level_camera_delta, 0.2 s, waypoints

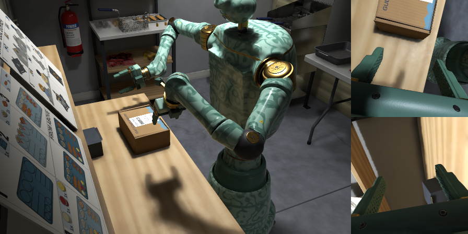R -276 709 1436, -89 21 -40, 18 98 11, 80. L -39 660 1046, -21 87 45, 90 0 43, 80. Base. Camera 867, 0 53 85, 100 0 0

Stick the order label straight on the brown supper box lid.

done
